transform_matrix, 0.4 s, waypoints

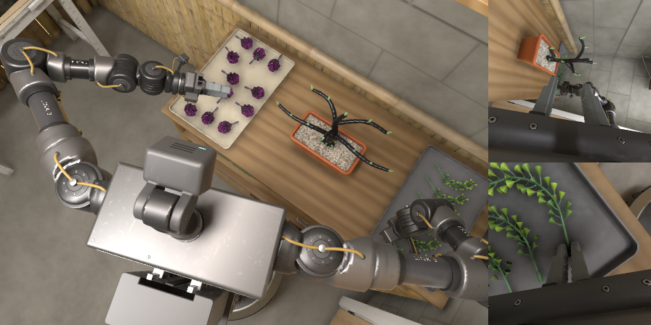R 224 -561 759, -13 -10 -99, -63 77 0, 7. L 462 75 1051, 20 -93 -30, -11 -33 94, 36. Base. Camera 15 -151 1983, 26 11 -96, 28 -96 -4
right matrix: -0.763 -0.634 -0.126 0.224 -0.626 0.773 -0.101 -0.561 0.161 0.002 -0.987 0.759; gripper: 0.007
left matrix: 0.974 -0.110 0.197 0.462 0.151 -0.329 -0.932 0.075 0.167 0.938 -0.304 1.051; gripper: 0.036
base: 0.000 0.000 0.000

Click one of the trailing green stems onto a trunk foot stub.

right matrix: -0.826 -0.544 -0.146 0.239 -0.543 0.838 -0.050 -0.550 0.150 0.038 -0.988 0.813; gripper: 0.000
